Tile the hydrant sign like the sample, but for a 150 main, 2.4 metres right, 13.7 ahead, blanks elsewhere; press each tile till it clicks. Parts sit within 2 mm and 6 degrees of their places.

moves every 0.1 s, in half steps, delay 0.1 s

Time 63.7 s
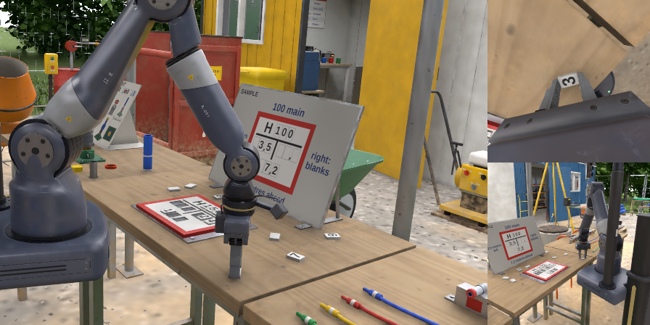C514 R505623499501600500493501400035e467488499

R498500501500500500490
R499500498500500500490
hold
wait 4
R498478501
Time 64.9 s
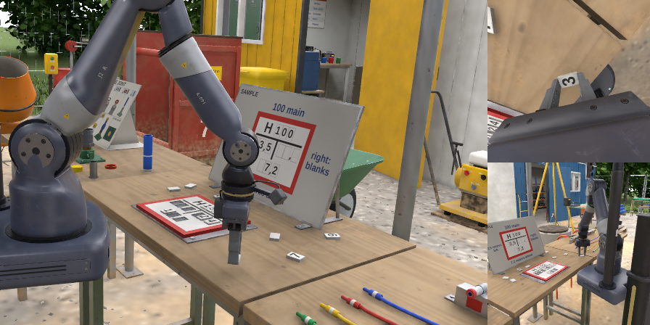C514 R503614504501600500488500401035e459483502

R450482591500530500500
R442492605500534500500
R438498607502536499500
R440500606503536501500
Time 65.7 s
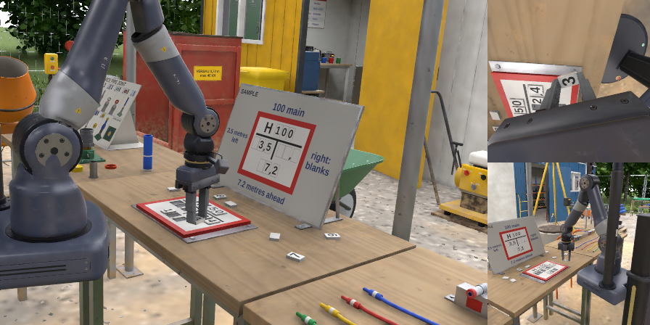C514 R478612547501600499441500420035e444479523

R440500606503536501500
R445500599501532502500
R452500587501528502500
R465504563503520501500
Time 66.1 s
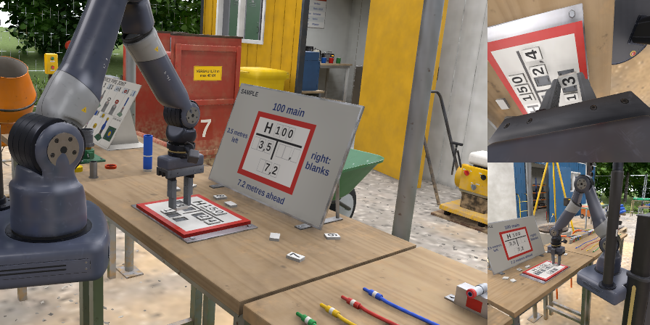C514 R466612569501600499423500436035e439481534

R480510533503512501500
R493514511
R499518503
R502518499
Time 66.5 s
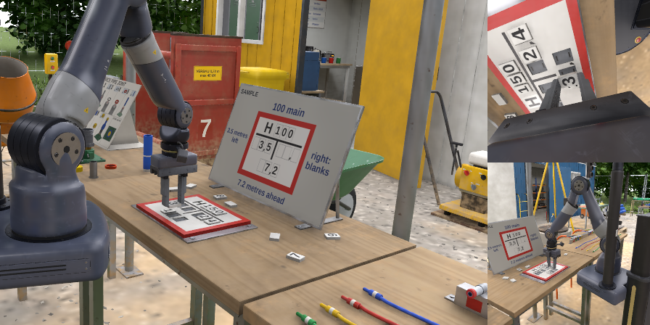C514 R464615573501600500420501440035e439483538

R501514497
R501508497
hold
hold
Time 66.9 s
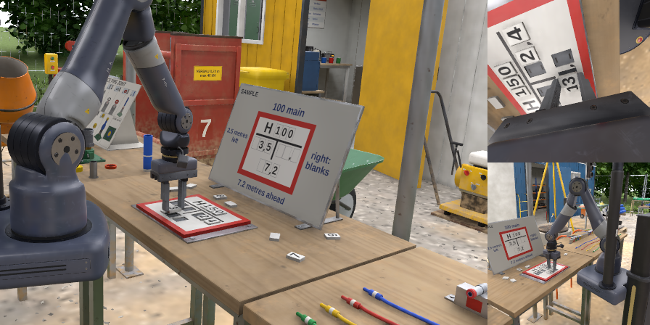C514 R464617573501600500420501440035e440484540

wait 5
R501504495500502500500
R502512492
R501514495
R499514498
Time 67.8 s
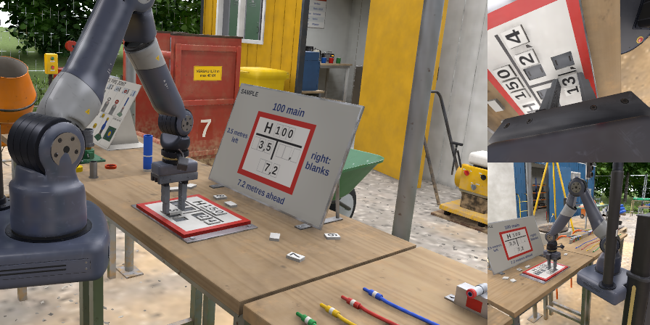C514 R464619573501600500419501441035e441485541

R499516498
R499518498
R501522497
R501528497
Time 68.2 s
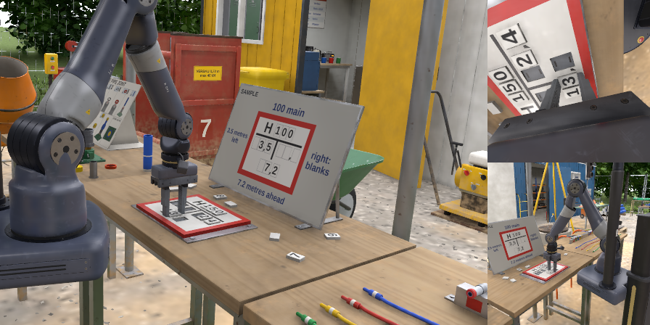C514 R464620573501600500419501441035e442486542

R501530497
hold
hold
R501512497
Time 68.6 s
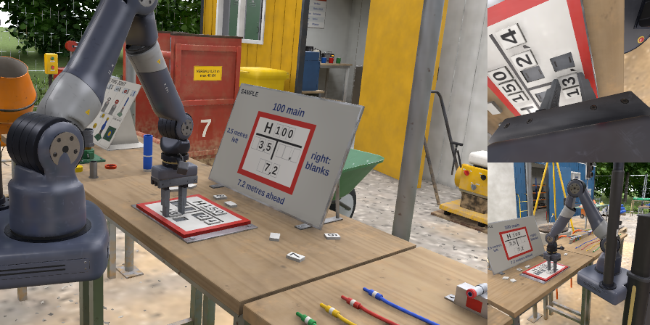C514 R464621573501600501419501441035e442486542

R501498497500500500510
R501496497
hold
hold
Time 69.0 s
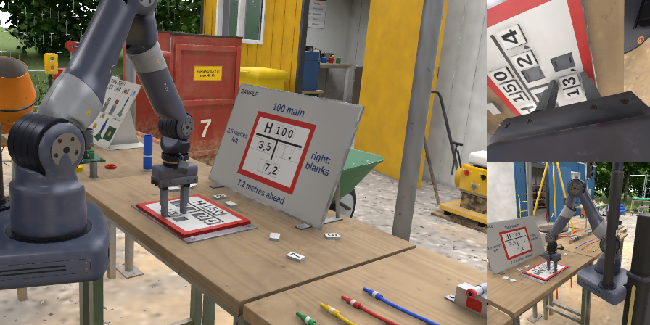C514 R464620573501600500419501441045e442486542

R499498498
hold
R499498498
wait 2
R499482498
R502466496500498500500
R518464484500486500500
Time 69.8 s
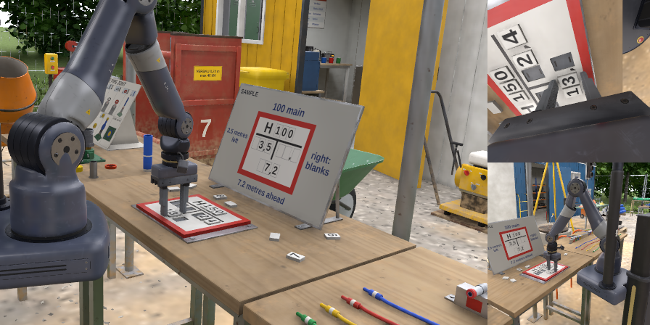C514 R464618573501600500419501441045e440484539

R541470471500472500500
R569478452500452500500
R592486435500436500500
R606494427500428500500
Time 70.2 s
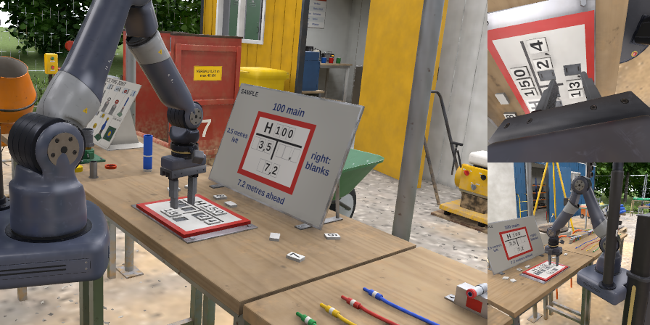C514 R475612565501600501438501421045e445482531

R607498426500424500500
R606500427500424500500
R607498426499424498500
R606500424499424498500
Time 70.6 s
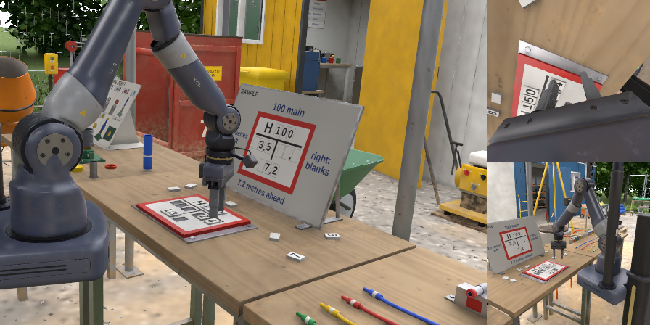C514 R498612550500600501490501401045e456485523

R604500425499424498500
R606500427499424498500
R604498428499424498500
R597500432499428498500
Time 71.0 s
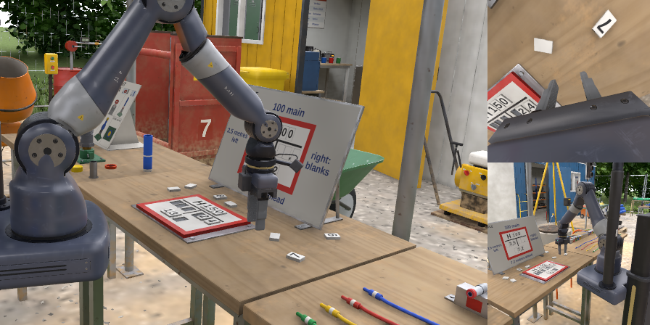C514 R521612534500600501544501410045e468491516

R588500437499436498500
R560506457499456498500
R533514478499474498500
R512518493
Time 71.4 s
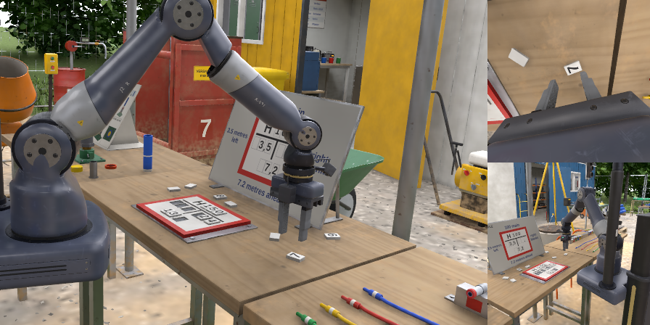C514 R538613523500600501576501435045e476498511

R503520498
R497518499
R497512499
R497506499
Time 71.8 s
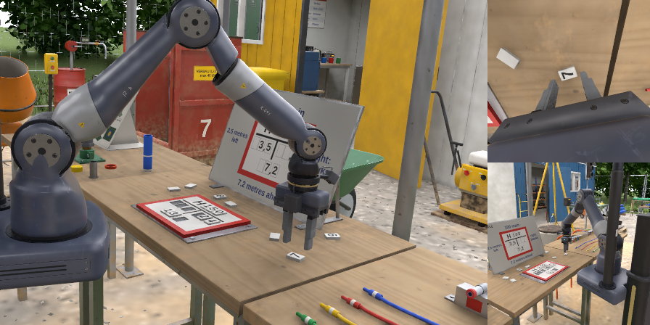C514 R539617523500600500578500437045e478500512

hold
hold
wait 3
R498498501
hold
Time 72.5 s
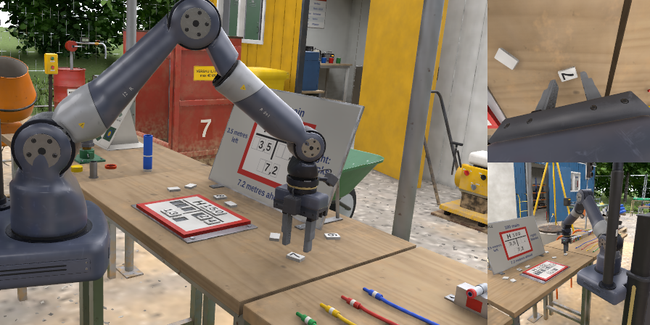C514 R539618523500600500578500437045e478500512

hold
hold
R498514501500496500500
R498530501500494500500
R500528500
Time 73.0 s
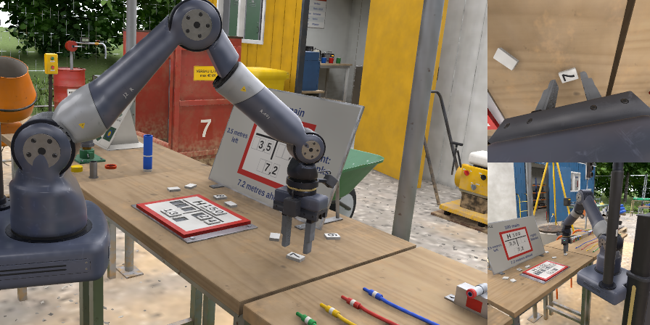C514 R538621523500600500579500439045e480502512

R500516500
R497508499
hold
hold
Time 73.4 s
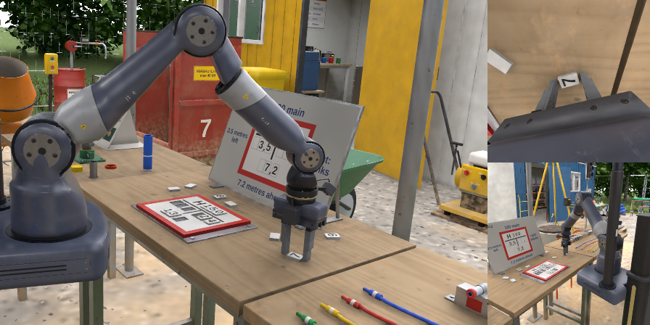C514 R539623523500600500579500439045e481503512

R499498498500500500460
R499498498500500500460
R499498498502500499460
R500498500502500499464
R500498500500500500500
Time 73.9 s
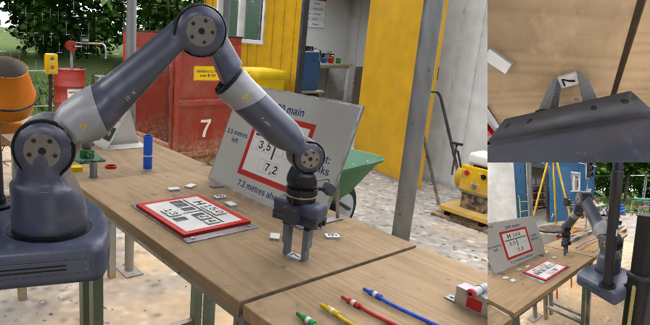C514 R539623523500600501579500439035e481503512

hold
R497498499
hold
hold
hold
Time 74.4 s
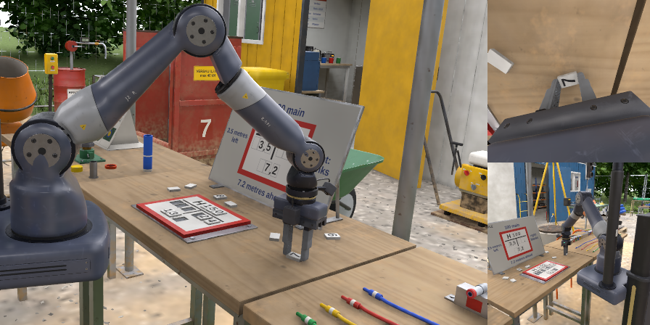C514 R539623523500600500579500439035e481503512

hold
R499476498
R496454500500502500500
R477450512500516500500
R454460528500534500500
R423470546500558500500
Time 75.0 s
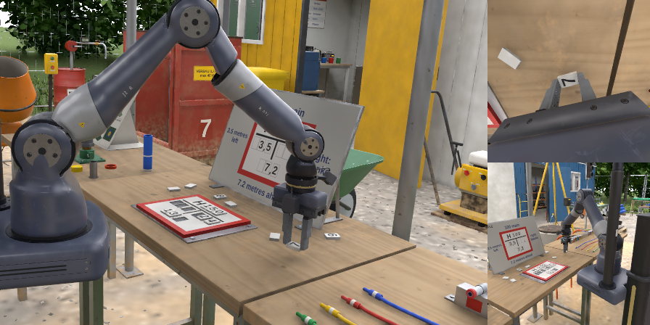C514 R536615525500600500574500433035e474496513

R397480562500578500500
R383492573500588500500
R381498574501590502500
R380500572503592501500
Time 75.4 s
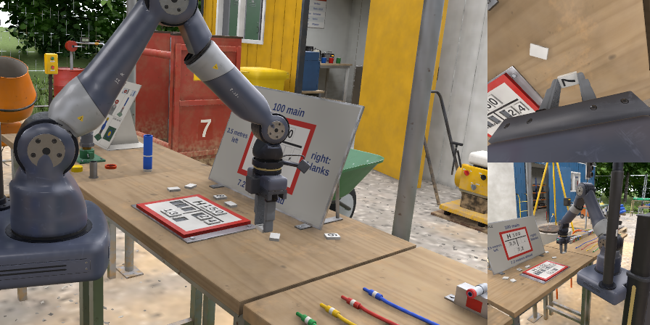C514 R514612539501600500525500403035e461487520

R383498570502590499500
R383498573501590502500
R383500573501590502500
R390500569501586502500
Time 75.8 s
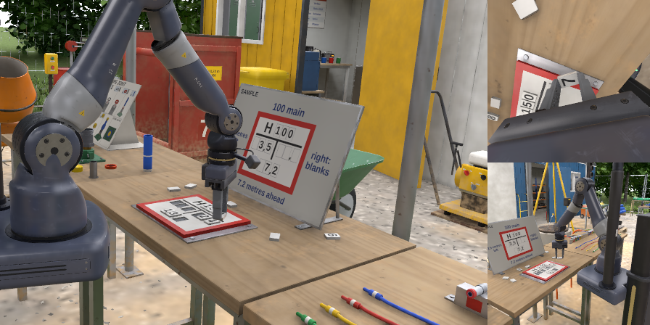C514 R488612554501600500459500409035e448482528

R402500562503576501500
R431506541503552501500
R464512522501530502500
R486518508501514502500
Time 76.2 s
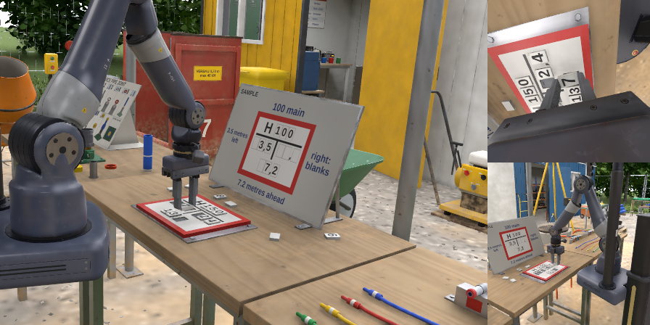C514 R470612565501600500422501438035e441481533

R497520502
R499518498
R502514499
R501508497
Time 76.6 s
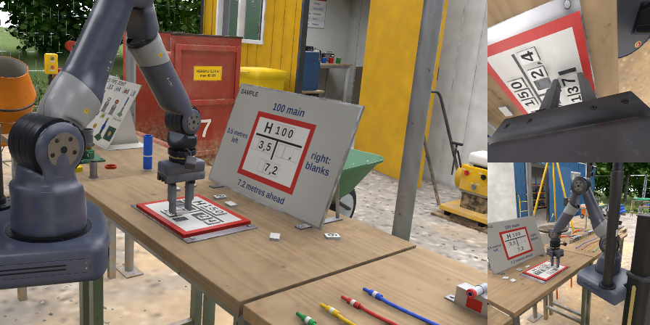C514 R469617566500600500420501441035e443483536

hold
hold
hold
R500504500
R499510498
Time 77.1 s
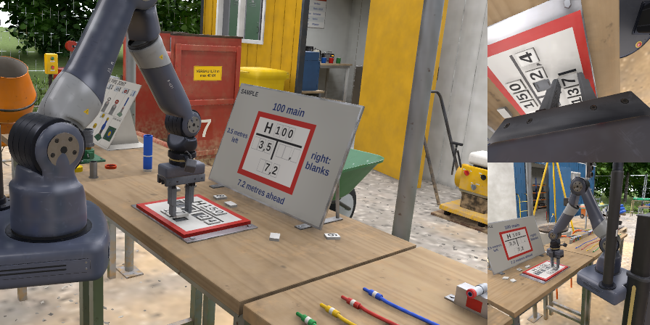C514 R469617566501600500420501440035e444484536

R501512497
R501512497
R499514498
R499518498
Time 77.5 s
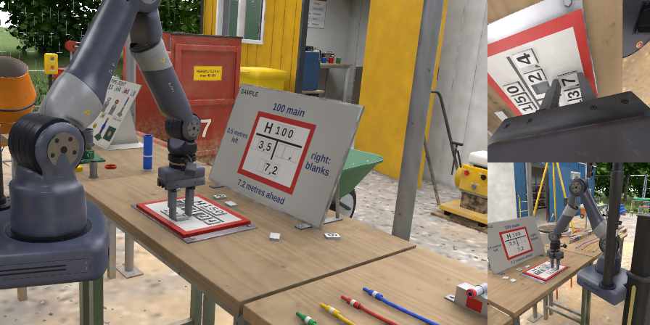C514 R469620566500600500420501440035e445485538

R499522498
R499528498
hold
R499528498
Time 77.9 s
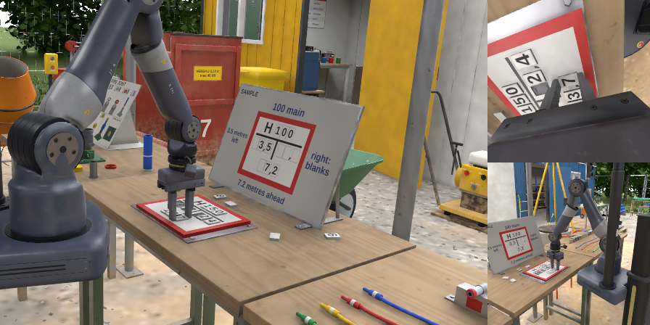C514 R469621566501600501420501440035e446485539

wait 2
R499512498
R499500498500500500510
R499496498
hold
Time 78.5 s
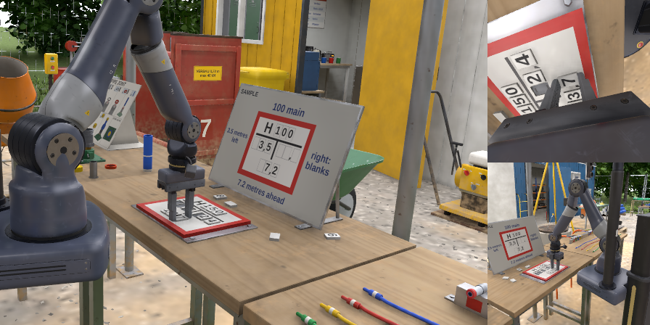C514 R469621566500600500420501440044e445485538

hold
hold
hold
R499482498
R501466502500498500500
